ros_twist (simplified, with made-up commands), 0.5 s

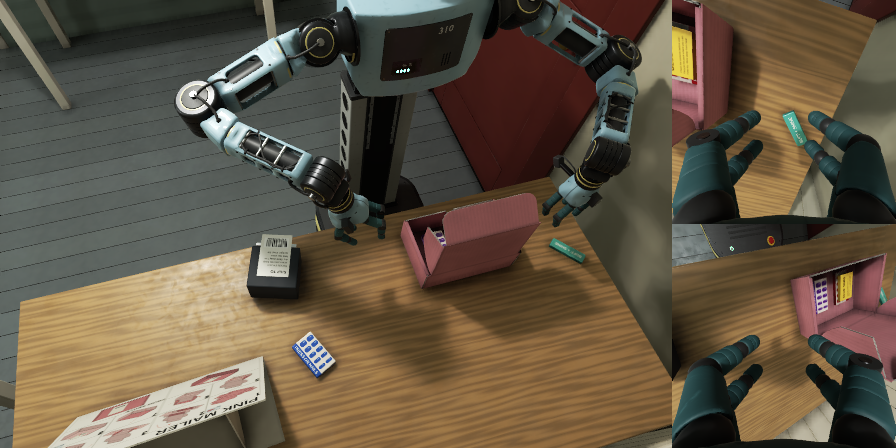R 405 -217 194, 12 41 -91, 24 87 42, 49, tips 19 -33 131, 19 33 131, -19 33 131, -19 -33 131. L 457 275 133, -1 -1 -100, -22 97 -1, 49, tips 19 33 131, 19 -32 131, -19 -32 131, -19 32 131. Base. Camera 892 -435 1140, -48 15 -87, 28 96 0

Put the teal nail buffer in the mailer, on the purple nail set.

right_twist: {linear: {x: 0.000, y: 0.000, z: 0.000}, angular: {x: 0.00, y: 0.00, z: 0.00}}
right_gripper: {position: 0.050}
right_thumb: {thumb_x: 0.000, thumb_y: 0.000, thumb_z: 0.000}
right_index: {index_x: 0.000, index_y: 0.000, index_z: 0.000}
right_middle: {middle_x: 0.000, middle_y: 0.000, middle_z: 0.000}
right_ring: {ring_x: 0.000, ring_y: 0.000, ring_z: 0.000}
left_twist: {linear: {x: 0.081, y: 0.061, z: -0.044}, angular: {x: 0.00, y: 0.00, z: 0.64}}
left_gripper: {position: 0.049}
left_thumb: {thumb_x: 0.000, thumb_y: 0.000, thumb_z: 0.000}
left_index: {index_x: 0.000, index_y: 0.000, index_z: 0.000}
left_middle: {middle_x: 0.000, middle_y: 0.000, middle_z: 0.000}
left_ring: {ring_x: 0.000, ring_y: 0.000, ring_z: 0.000}
cmd_vel: {linear: {x: 0.000, y: 0.000}, angular: {z: 0.000}}
